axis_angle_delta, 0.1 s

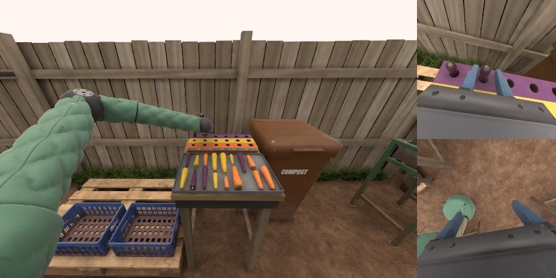R 426 -606 294, 0 0 -100, 0 -100 0, 110. L 1017 228 95, 83 16 -53, 19 -98 0, 37. Base. Head 12 27. Camera 148 17 499, 87 19 -46, 21 -98 0

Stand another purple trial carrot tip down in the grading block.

right position: 0.1 0.0 0.0
left position: -1.9 -0.2 0.5; rotation: -0.06 0.76 0.65 0.4
base: 0.0 0.0 0.0
